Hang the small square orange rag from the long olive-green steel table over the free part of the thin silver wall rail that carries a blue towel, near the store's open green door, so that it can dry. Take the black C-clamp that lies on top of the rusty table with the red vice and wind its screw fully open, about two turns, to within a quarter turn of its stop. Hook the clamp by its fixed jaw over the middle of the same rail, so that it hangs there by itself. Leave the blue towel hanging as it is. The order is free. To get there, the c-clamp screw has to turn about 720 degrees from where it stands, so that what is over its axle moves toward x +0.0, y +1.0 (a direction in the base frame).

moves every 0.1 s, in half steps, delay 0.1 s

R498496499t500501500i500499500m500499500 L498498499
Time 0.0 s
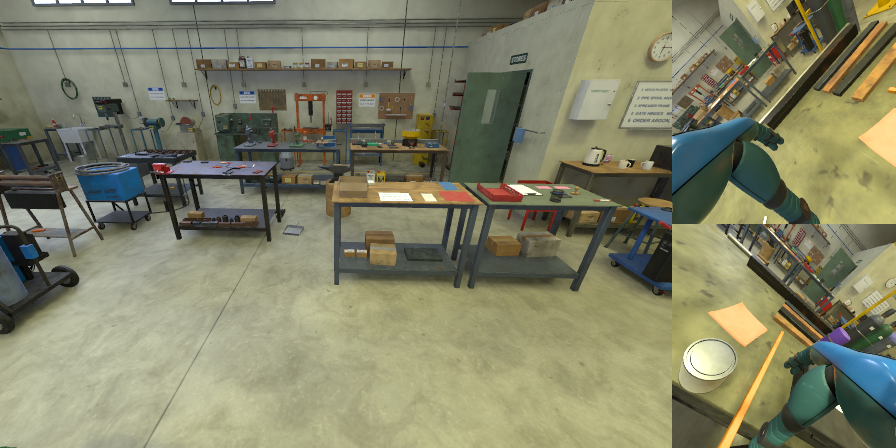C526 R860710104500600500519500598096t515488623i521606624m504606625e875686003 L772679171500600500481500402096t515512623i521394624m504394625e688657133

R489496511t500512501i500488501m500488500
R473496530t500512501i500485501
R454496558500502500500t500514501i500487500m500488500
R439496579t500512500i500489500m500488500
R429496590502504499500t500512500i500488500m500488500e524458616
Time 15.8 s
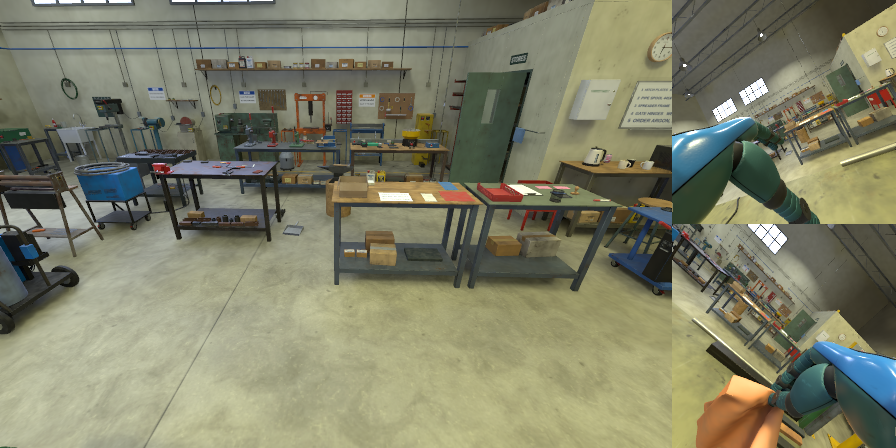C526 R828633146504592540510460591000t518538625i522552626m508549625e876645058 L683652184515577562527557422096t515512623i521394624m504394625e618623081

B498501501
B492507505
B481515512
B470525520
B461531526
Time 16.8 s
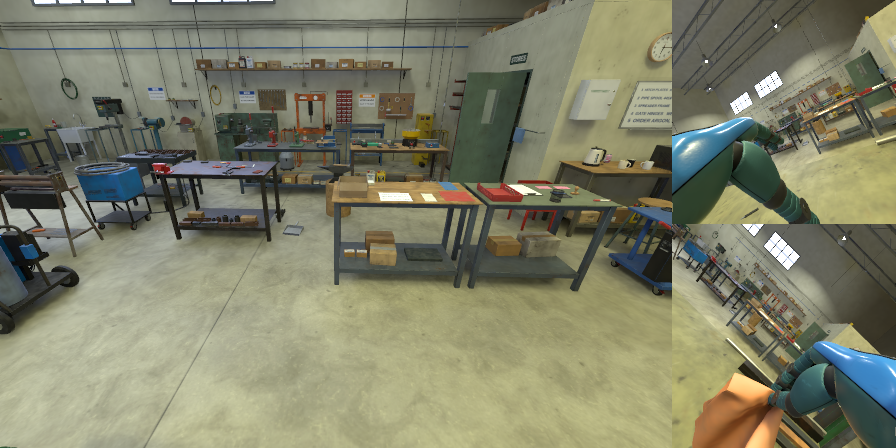C526 R780633129499591540497460591000t518538625i522552626m508549624e841645049 L630652147507577564538557427096t515512623i521394624m504394625e582623035

R511500501 B466525522
B477518515
B489509508
B498506507
B504512513
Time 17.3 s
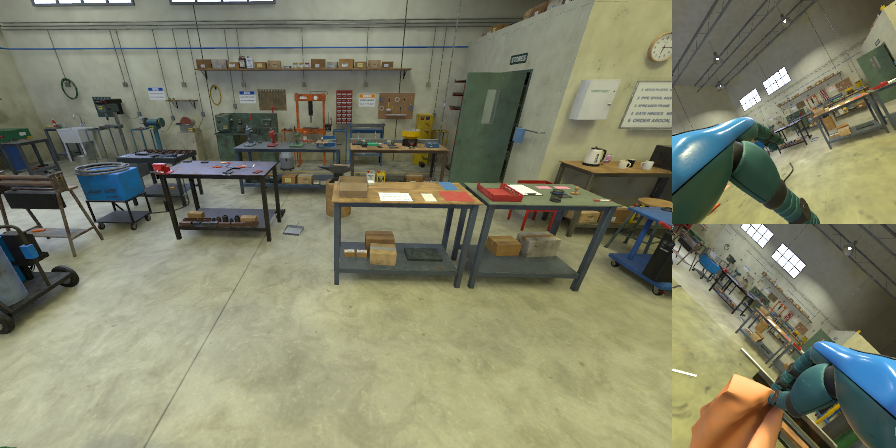C526 R764632121497591541492459591000t518538625i522552626m508549624e830645044 L614652132504577564541557429096t515512623i521394624m504394625e571624020

B508523524
B510533535
B512543546
B513552555
B515558562
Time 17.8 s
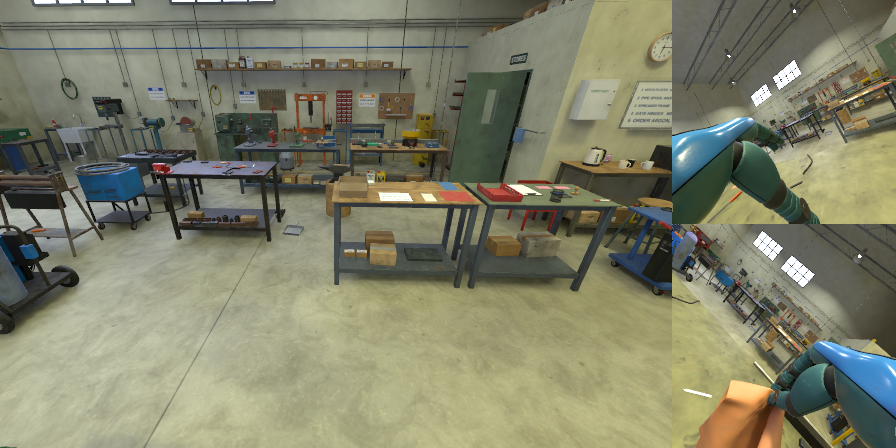C526 R736633133491591539482459590000t518538625i522552626m508549624e810645061 L585651126495577564549557434096t515512623i521394624m504394625e556623009

B516563569
B517567574
B516569576
B516569576
B516569576
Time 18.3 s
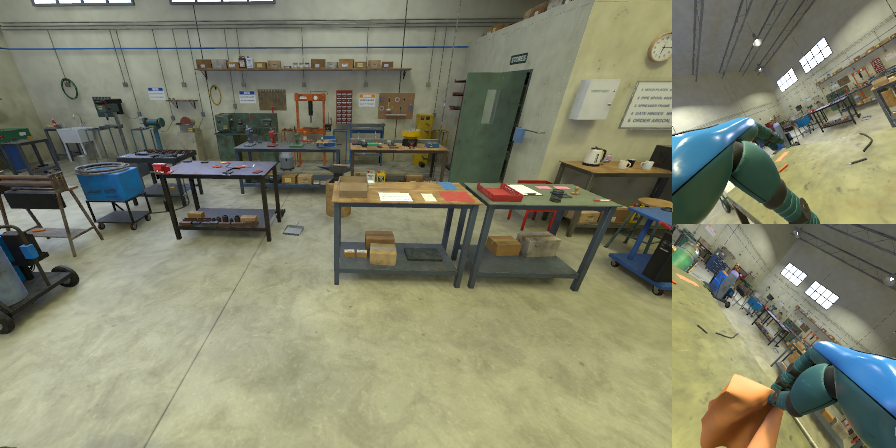C526 R654633142481592535458460581000t519538625i522553626m508549624e742645095 L512652093478577560565557450096t515512623i521394624m504394625e515623000

B516566573
B515561567
B514555560
B513548553
B510538543
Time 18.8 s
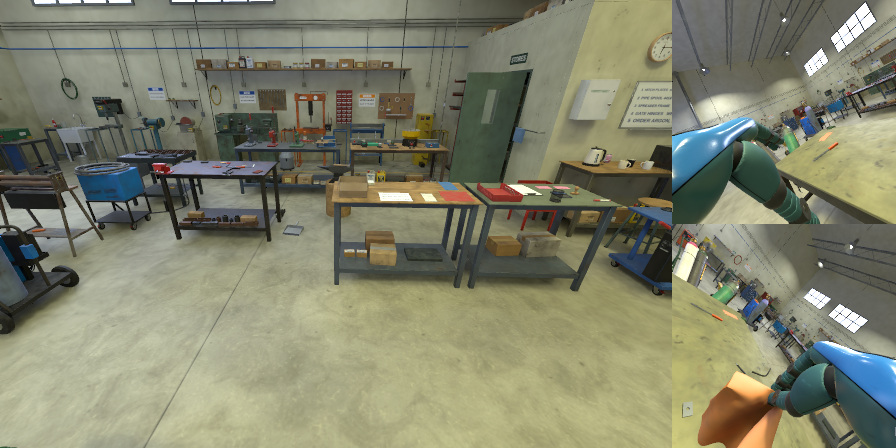C526 R592633132475592531441460570000t519538625i522553626m508549624e694645105 L463653054467577554575557465096t515512623i521394624m504394625e495623000

B508528532
Rt501535482 B505518520
B503508509
B505505506
B513507511
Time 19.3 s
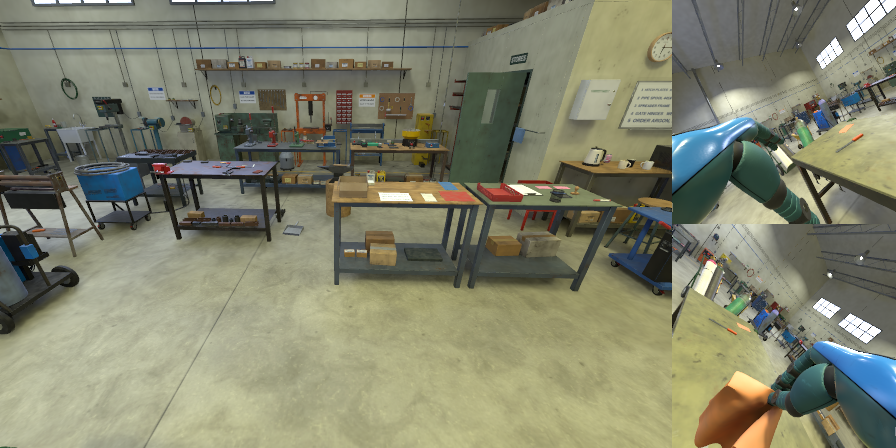C526 R569633125472591529436460565000t519538625i522553626m508549624e669645107 L448652036462577551577557472096t515512623i521394624m504394625e487623000

B522513520
B531520528
B540526535
B547530542
B552533548
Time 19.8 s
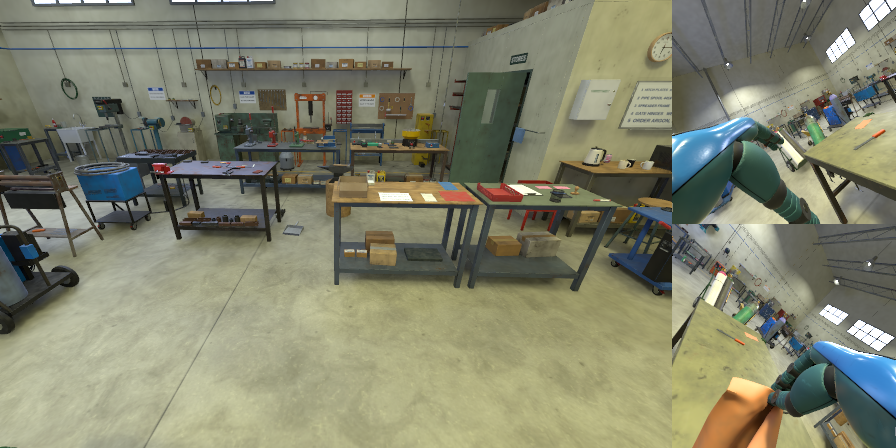C526 R536633127468591525429460558000t519538625i522553626m508549624e635645118 L424652025456577546580557480096t515512623i521394624m504394625e475623000

B556536552
B559538554
B560539556
B560539555
B558538553
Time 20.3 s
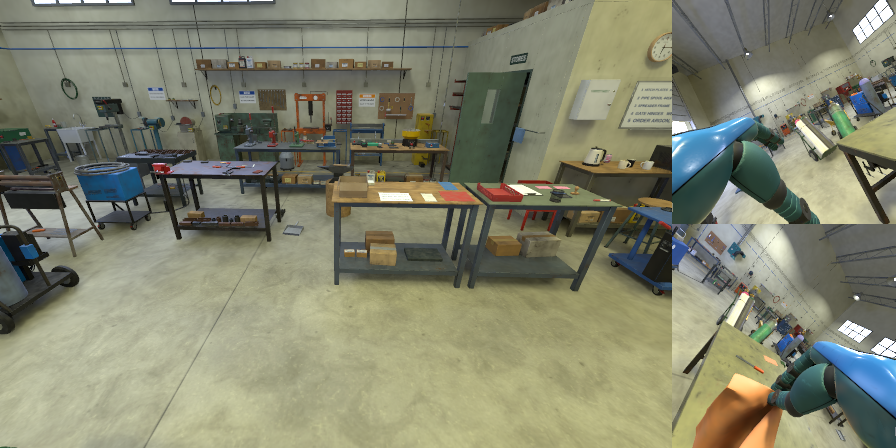C526 R481633119465592519420460545000t519538625i522553626m508548624e587645128 L388652000449577538582557494096t515512623i521394624m504394625e460623000

B553535549
B548531545
B542526539
B535522532
B526516524
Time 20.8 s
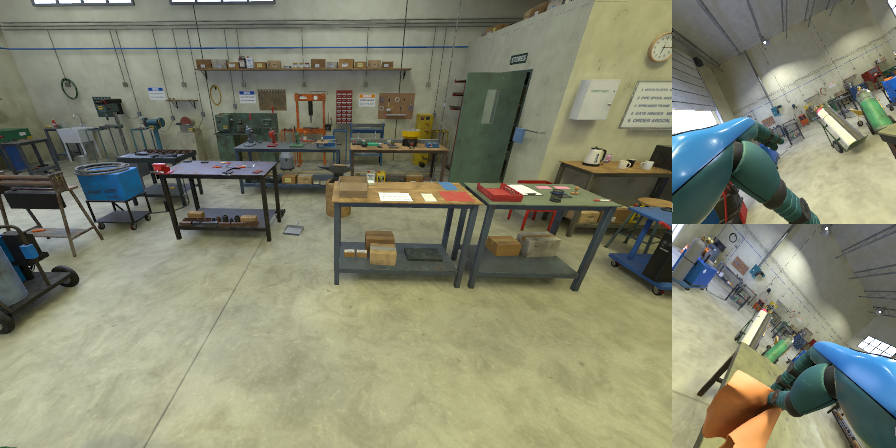C526 R430633103462592514414460531000t519538625i522553626m508548624e532645129 L358652000444577530582557507096t515512623i521394624m504394625e445623000

B516510516
B508505508
B507502503
B513501504
B524502509
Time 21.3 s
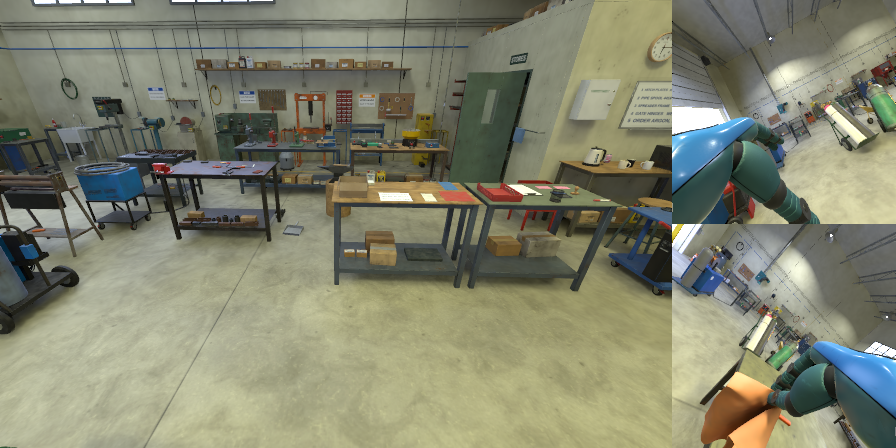C526 R419632098461591512413459528000t519538625i522553626m508548624e513645129 L352651000442577527581558511096t515512623i521394624m504394625e440623000

B534504513
B544505516
B552506519
B559506522
B564507524
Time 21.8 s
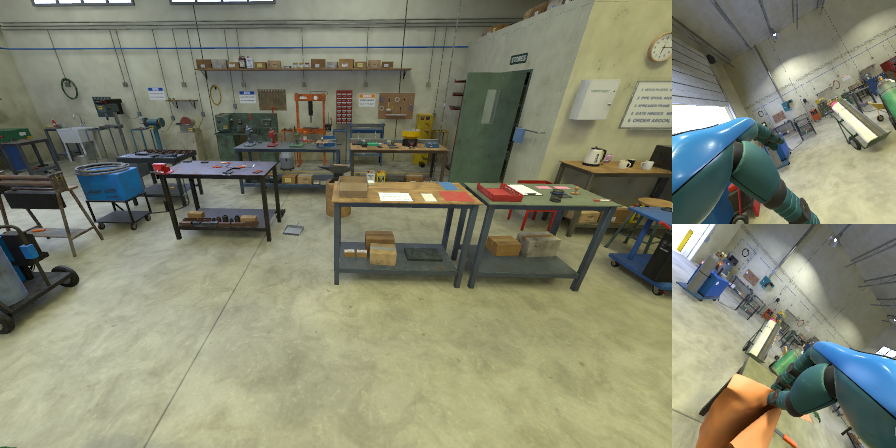C526 R388633098461592510411460522000t519538625i522553626m508548624e482645134 L330652000441577523581557516096t515512623i521394624m504394625e424623000

B568508526
L502498499 B571509527
B572509527
B571508527
B570508527
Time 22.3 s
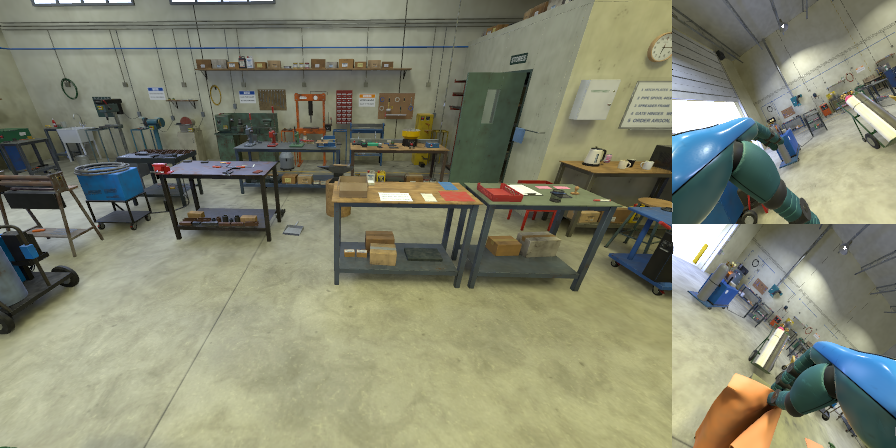C526 R343633094460592506410460514000t519538625i522553626m508548624e433645138 L299652000439577518579557523096t515512623i521394624m504394625e400623000

B565508525
B561507523
B553506520
B544505517
B536504513
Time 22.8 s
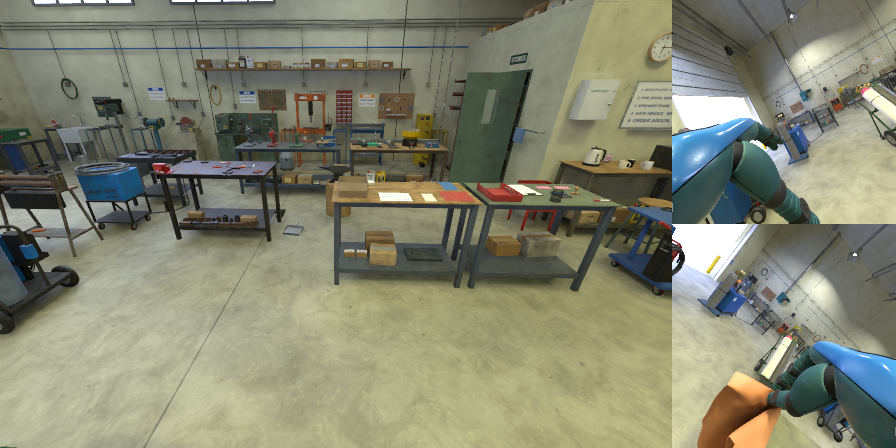C526 R307633087460592503409460507000t520538625i522553626m508548624e394645138 L273653000438577513577557529096t515512623i521394624m504394625e380623000

B527503510
B517502506
hold
hold
hold
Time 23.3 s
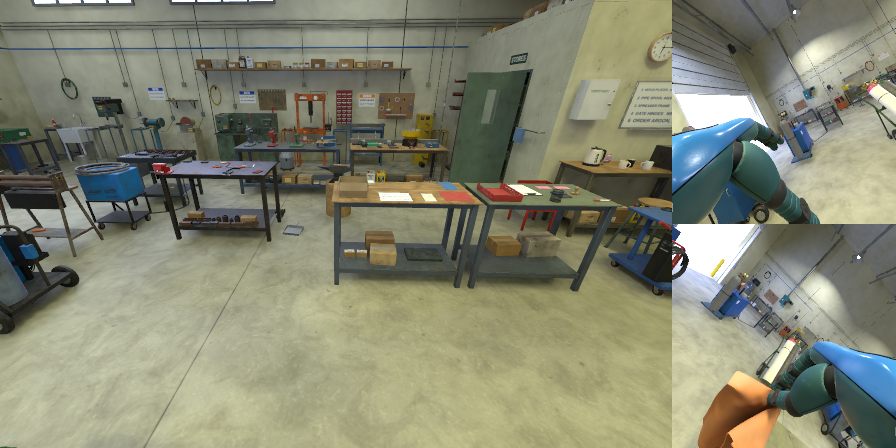C526 R298633085460592502409460505000t520538625i522553626m508548624e384645138 L267652000438577512576557531096t515512623i521394624m504394625e375623000

hold
hold
hold
hold
hold
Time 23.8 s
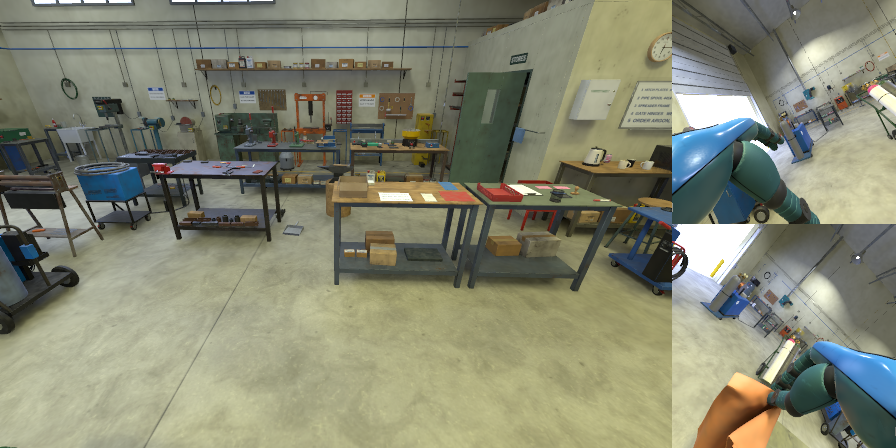C526 R298633085460592502409460505000t520538625i522553626m508548624e384645138 L268652000437577512576557531096t515512623i521394624m504394625e375623000

hold
hold
hold
hold
hold
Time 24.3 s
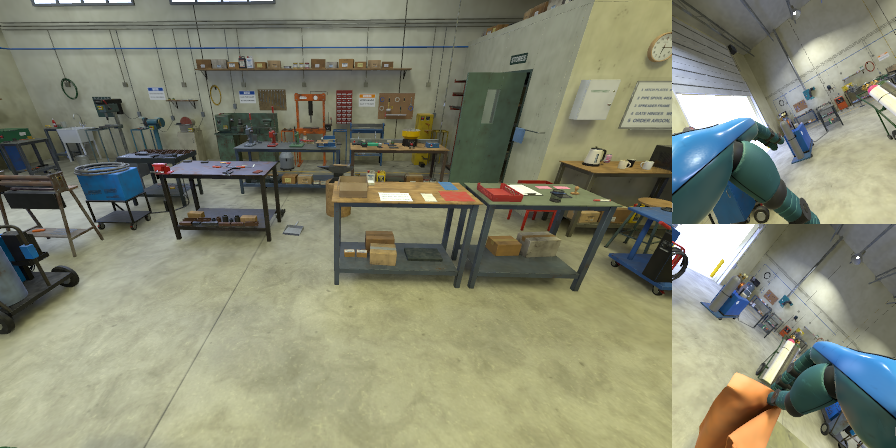C526 R298633085460591502409460505000t520538625i522553626m508548624e384645138 L268652000437577512576557531096t515512623i521394624m504394625e375623000

hold
hold
hold
hold
hold
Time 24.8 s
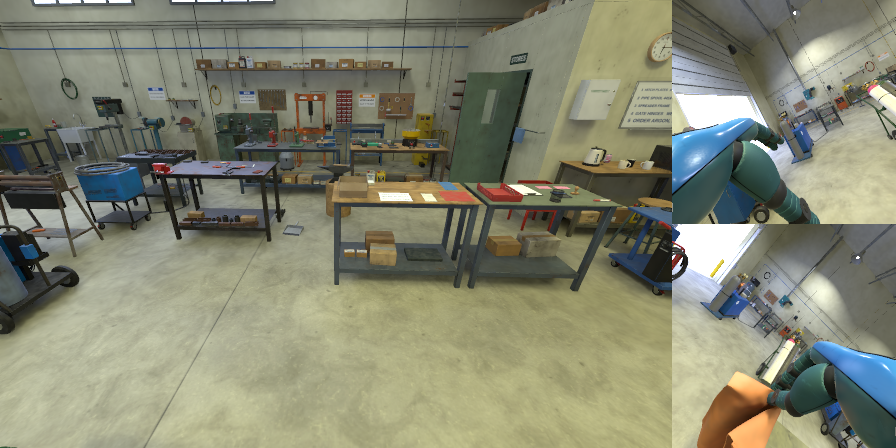C526 R298633085460591502409460505000t520538625i522553626m508548624e384645138 L268652000437577512576557531096t515512623i521394624m504394625e375623000

hold
hold
hold
hold
hold
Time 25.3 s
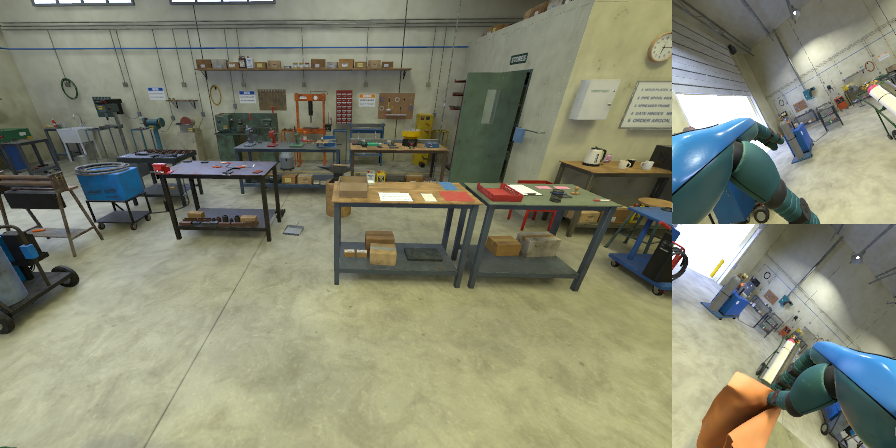C526 R298633085460591502409460505000t520538625i522553626m508548624e384645138 L268652000437577512576557531096t515512623i521394624m504394625e375623000

hold
hold
hold
hold
hold
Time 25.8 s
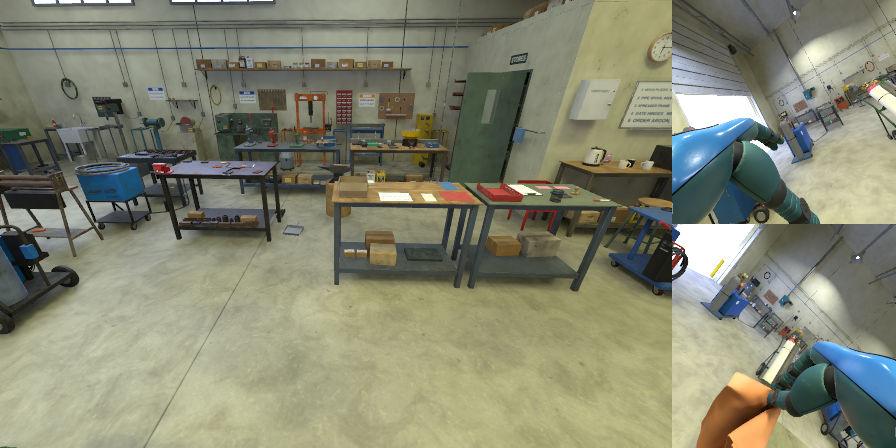C526 R298633085460591502409460505000t520538625i522553626m508548624e384645138 L268652000437577512576557531096t515512623i521394624m504394625e375623000

hold
hold
hold
hold
hold
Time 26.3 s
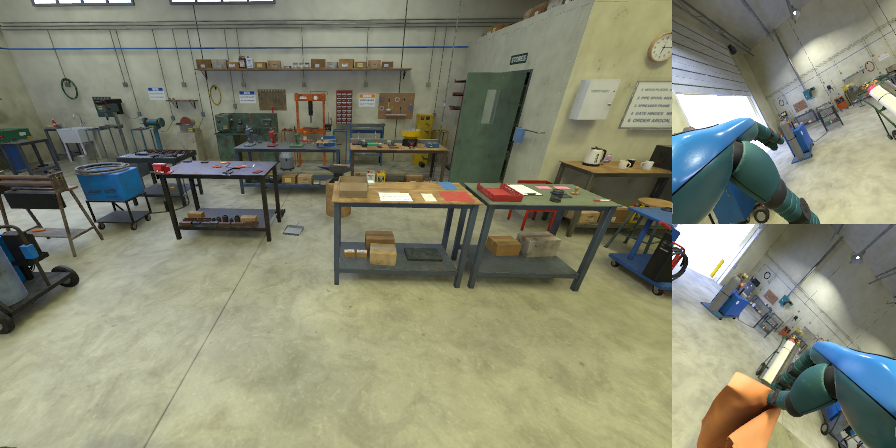C526 R298633085460591502409460505000t520538625i522553626m508548624e384645138 L268652000437577512576557531096t515512623i521394624m504394625e375623000

hold
hold
hold
hold
hold
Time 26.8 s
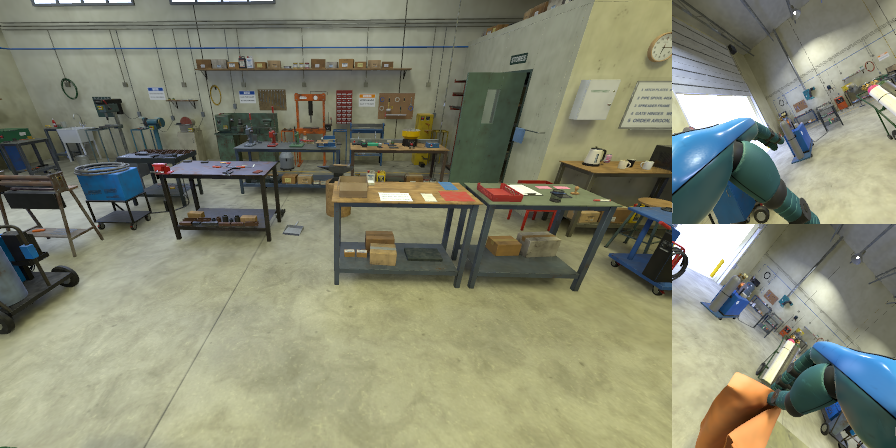C526 R298633085460591502409460505000t520538625i522553626m508548624e384645138 L268652000437577512576557531096t515512623i521394624m504394625e375623000

hold
hold
B502500500
B505500500
B510501499
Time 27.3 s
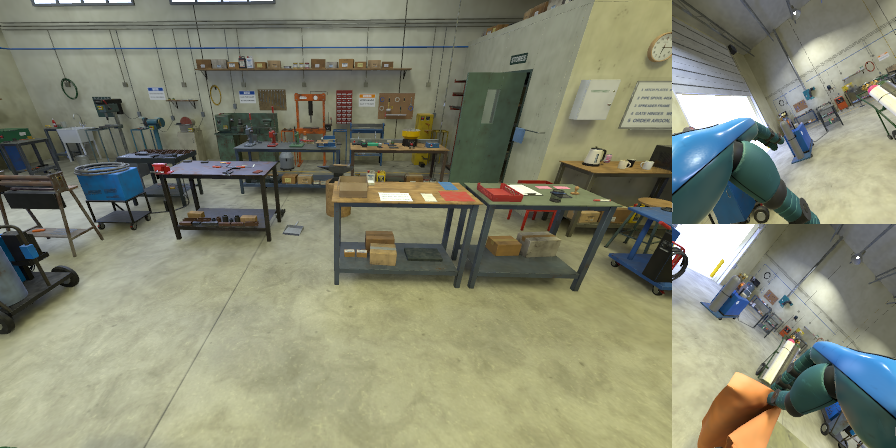C526 R298633085460591502409459505000t520538625i522553626m508548624e383645138 L268652000437577512576557531096t515512623i521394624m504394625e374623000

B516502499
B521502499
B525502499
B530503498
B535504498
